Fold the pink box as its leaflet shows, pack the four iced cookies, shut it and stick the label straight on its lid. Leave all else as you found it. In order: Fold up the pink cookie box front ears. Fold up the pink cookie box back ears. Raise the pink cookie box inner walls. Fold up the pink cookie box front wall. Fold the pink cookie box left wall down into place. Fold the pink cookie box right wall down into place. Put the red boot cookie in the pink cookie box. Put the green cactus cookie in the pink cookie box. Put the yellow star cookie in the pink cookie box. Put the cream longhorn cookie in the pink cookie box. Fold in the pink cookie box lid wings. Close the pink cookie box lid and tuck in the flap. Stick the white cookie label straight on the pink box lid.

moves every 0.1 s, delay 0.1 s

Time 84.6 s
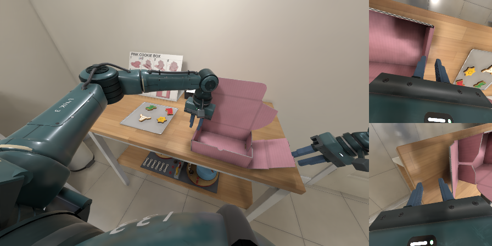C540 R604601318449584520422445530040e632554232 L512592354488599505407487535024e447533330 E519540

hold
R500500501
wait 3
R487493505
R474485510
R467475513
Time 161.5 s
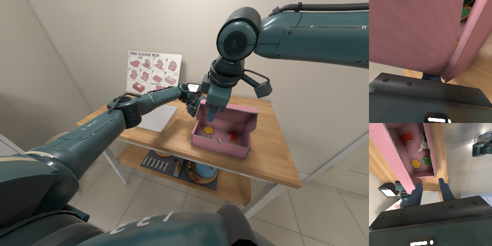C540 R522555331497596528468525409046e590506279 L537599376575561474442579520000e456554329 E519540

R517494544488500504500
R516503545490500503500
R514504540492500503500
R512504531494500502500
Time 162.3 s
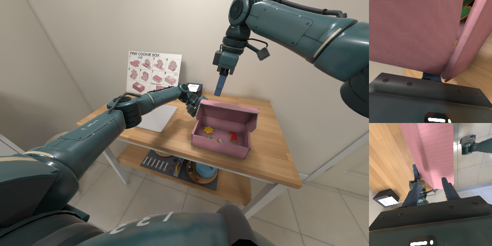C540 R530551356488599504467499406055e571514289 L537599376575561474442579520000e456554329 E519540

R497514498e507502500
R496527495500500500500e514508500
R497534494498500501500e513514502 L501501501
R498533496497500501500e508516503
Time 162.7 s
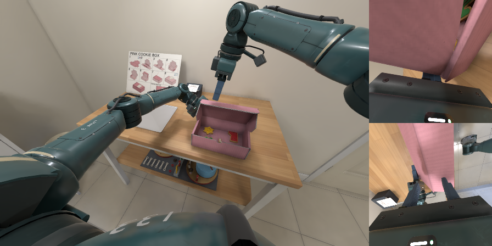C540 R529557355489599504467500406055e574515289 L537599376575561474442579520000e456554329 E519540

R500533501497500501500e503517504 L500500500
R501532503e502516504
R499531498502500499500
R497527491507500497500
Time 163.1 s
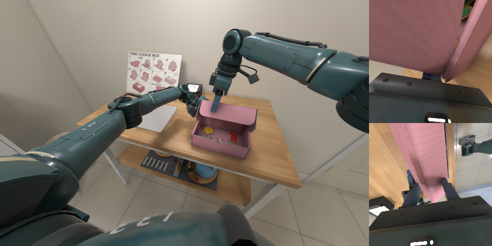C540 R529569354487599500467496406055e576522290 L537600376575561474442579520000e456554329 E519540

R496525488512500495500
R497522490516501494500
R497520492518501493500
R497519493518500493500
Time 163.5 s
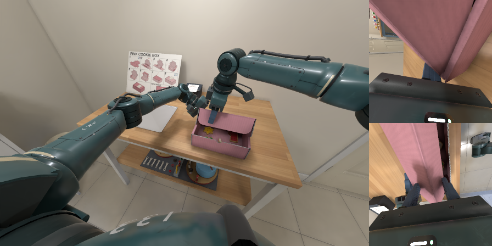C540 R528579350494598520467517407056e587522287 L537600377575561474442579520000e456554329 E519540

R497518493515499494500e508494495
R497518493510499496500e504496497
R497516492499500501500
R497514492488500505500
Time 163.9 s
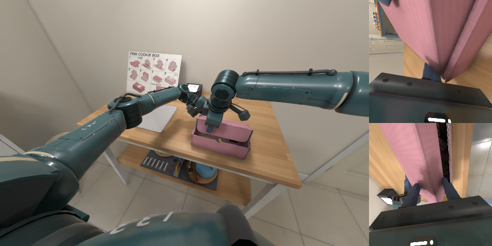C540 R526586346501593538469536412057e589521285 L537600377575561474442579520000e456554329 E519540

R497511493482500507500
R498511494480500507500
R499513496480500507500
R499514498482500507500
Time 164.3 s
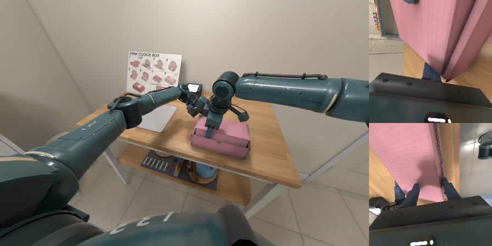C540 R525589344493598518467515407057e588526287 L537600376575561474442579520000e456554329 E519540

R500510499488500505500
hold
R500503499
hold
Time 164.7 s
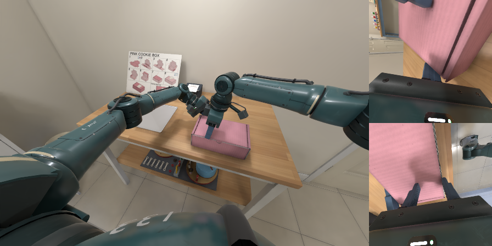C540 R525592343487599502466497406055e586531289 L537600376575561474442579520000e456554329 E519540

R501498499499500500465 L500499501501501501536
R506481496 L499496507506503503500
R514463490e514479491 L497491512512504506500
R527465478e530478482 L494487509515505507500
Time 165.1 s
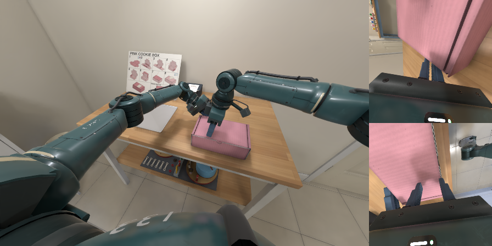C540 R527587342487599501466497406038e586530288 L537598378572565475441576526011e457553329 E519540

R537480467500500499500e542485474 L491485505517507508500
R542492462e547492468 L489486503518507509500
R543494460500499499500e545495465 L490485502518507509500
R543495459e543497461 L489485502517507508500
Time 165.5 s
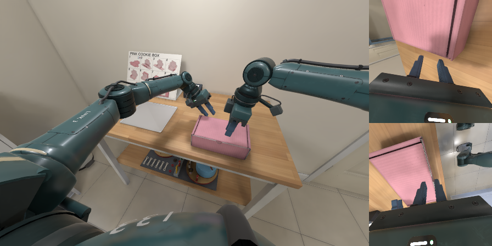C540 R544579327488599502467498406020e607523274 L533592381560579489436557551036e451543330 E519540

R542495460e539499459 L490485502517507508500
R543495460e536500456 L489485502517506508500
R544494460 L490484502518506508500
R543495460500499499500 L490485503517507509500
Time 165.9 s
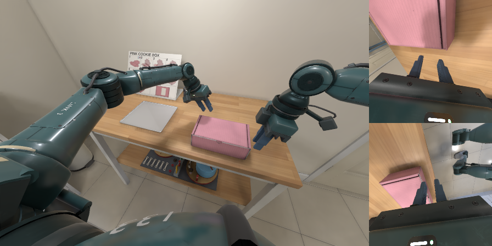C540 R560577313488599502467498406020e619522261 L529586381551586502436537567036e446536330 E519540

R543495460 L490485503517507509500e491477497
R543495460 L490485502517507509500
R543494459499500499500 L489486500518507508500
R543495460 L489488499517507508500
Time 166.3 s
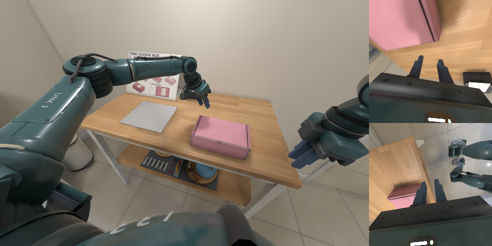C540 R578575297489599503468499405020e630525239 L525580382541589519440511579036e442527329 E519540

R543495460500500499500 L488489498517507508500
R543495460 L488490497517506508500
R543495460500499499500 L487492496517506509500
R542495461 L486493494517507508500
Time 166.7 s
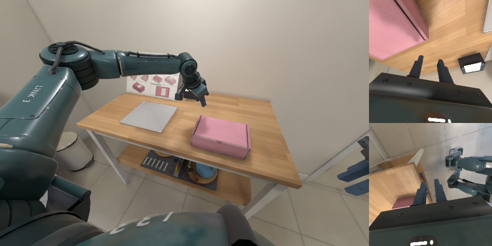C540 R596572280490599503468500405020e635532215 L520575381533586538448483584036e436521327 E519540

R540495463 L486494493517507508500e486485492
R526497476500500499500 L486495492517506508500
L486495491518506509500
L485496491517507509500
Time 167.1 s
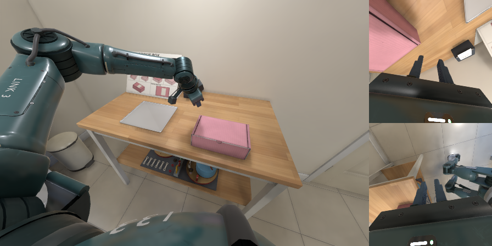C540 R609571268491600504469500405020e632538196 L513572378527577558461453580036e429514323 E519540

L485496491517507508500
R500500500 L486496491517507508500
L486495490518507508500
L486495490517506509500
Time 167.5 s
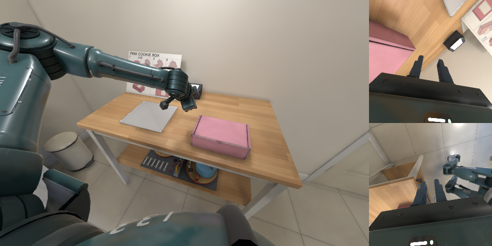C540 R609570268491600503469500405020e632538196 L508571374525566571474434570036e425512321 E519540

L486495490517506509500
L487494491517507508500
L487495490517507508500
L487494490518506508500e486513499
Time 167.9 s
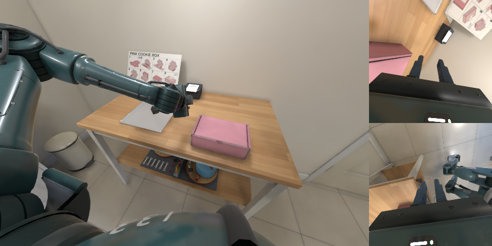C540 R609570268491600503469500405020e632538196 L502568369526547584492414551036e419513319 E519540

L487494489518506508500e483519499
L487495489517507508500e481521497
L488495489516507508500e483519496
L493496493511504505500e489513498
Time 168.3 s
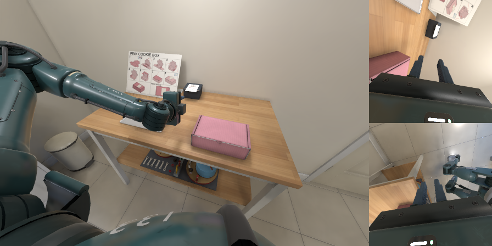C540 R609571268491600503469500405020e632538196 L497566364530529591506404529036e411521318 E519540

hold
hold
hold
B501500500
B510500500
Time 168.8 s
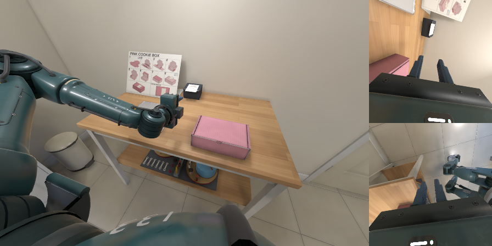C540 R609571268491600503469500405020e632538196 L496566364530526592508403525036e410523318 E519540

B524500501
B537500502
B539500502
B530500502
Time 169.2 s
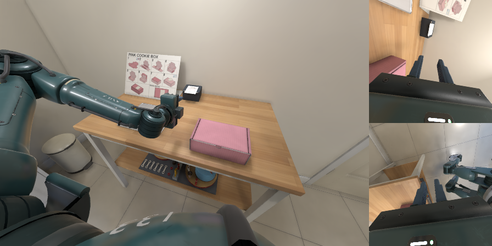C540 R609571268491600503469500405020e632538196 L496566364530526592508403525036e410523318 E519540

hold
hold
hold
hold
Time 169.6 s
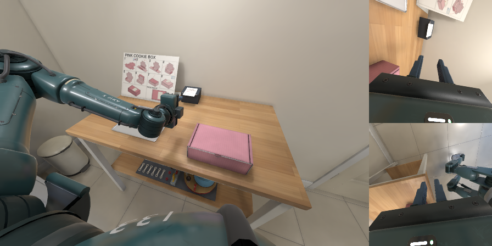C540 R609571268491600503469500405020e632538196 L496566364530526592508403525036e410523318 E519540

hold
hold
L503508522498499501500
L507516544496499501500
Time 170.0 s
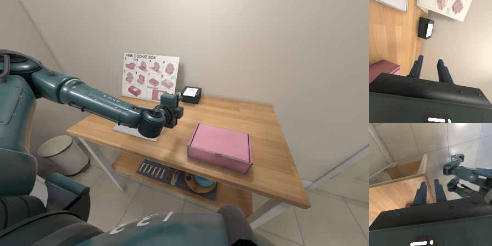C540 R609571268491600503469500405020e632538196 L496566364530526592508403525036e411523319 E519540

L509520556495499501500e516503509
L509520555495499501500e519502510
L508519554496499502500e522504511
L508520554496499502500e526506512
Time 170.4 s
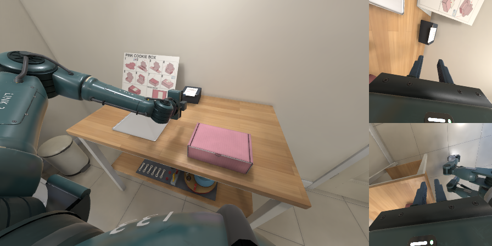C540 R609571268491600503469500405020e632538196 L499574387528533590509405531036e419525323 E519540

L508520555495499502500e529507512
L509520555495499501500e533509512
L509520555495499501500e535513511
L508519551496499501500e535519510
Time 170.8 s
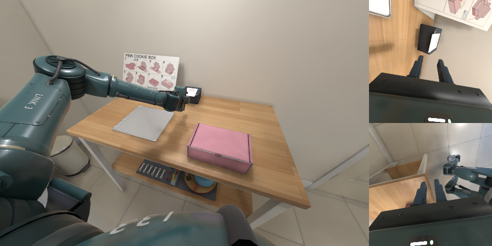C540 R609571268491600503469500405020e632538196 L502581407526538589511408537036e428527327 E519540

L506512532497499501500e523516506
L502504512e508508502
L500499501
hold
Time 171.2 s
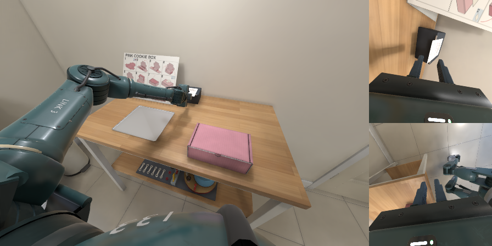C540 R609571268491600503469500405020e632538196 L504586421524542587511409541036e438533329 E519540

hold
hold
L503505515
L506511530
